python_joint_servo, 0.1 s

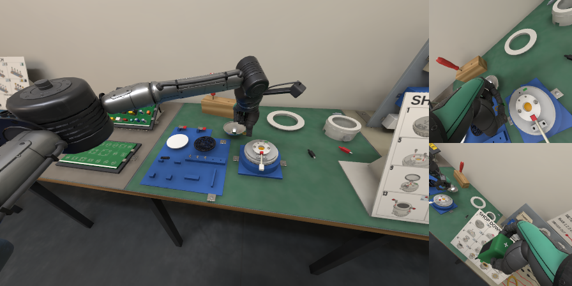R joints 146 82 -74 86 97 -110 -1, 405 -477 1195, 0 2 -100, 98 18 0, 37, tips 15 18 125, 24 70 126, 6 70 126, -10 43 56, -22 42 51. L joints 109 18 -91 82 67 -79 66, 614 -9 880, -14 1 -99, -99 0 14, 0, tips 18 -35 106, 19 -53 108, 7 -44 65, -10 -42 58, -21 -40 53. Torso joints 152. Base. Head 11 27. Camera 199 16 1198, 74 16 -66, 18 -98 -5
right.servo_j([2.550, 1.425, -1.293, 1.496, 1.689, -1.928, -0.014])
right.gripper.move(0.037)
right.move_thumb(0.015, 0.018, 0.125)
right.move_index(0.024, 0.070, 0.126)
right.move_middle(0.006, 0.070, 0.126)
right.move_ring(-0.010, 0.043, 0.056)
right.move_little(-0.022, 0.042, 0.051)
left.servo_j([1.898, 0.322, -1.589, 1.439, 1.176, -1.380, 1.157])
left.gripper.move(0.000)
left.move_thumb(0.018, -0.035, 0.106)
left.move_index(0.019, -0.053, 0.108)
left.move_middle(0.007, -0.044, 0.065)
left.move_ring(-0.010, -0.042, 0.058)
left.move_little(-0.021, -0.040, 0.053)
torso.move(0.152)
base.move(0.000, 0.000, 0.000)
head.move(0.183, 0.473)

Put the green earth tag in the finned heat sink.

right.servo_j([2.551, 1.423, -1.292, 1.494, 1.689, -1.930, -0.013])
right.gripper.move(0.022)
right.move_thumb(0.016, 0.036, 0.122)
right.move_index(0.023, 0.063, 0.124)
right.move_middle(0.005, 0.062, 0.123)
right.move_ring(-0.010, 0.044, 0.056)
right.move_little(-0.021, 0.041, 0.051)
left.servo_j([1.882, 0.151, -1.599, 1.249, 1.176, -1.344, 1.134])
left.move_thumb(0.018, -0.040, 0.104)
left.move_index(0.020, -0.050, 0.106)
left.move_ring(-0.010, -0.041, 0.059)
head.move(0.182, 0.474)
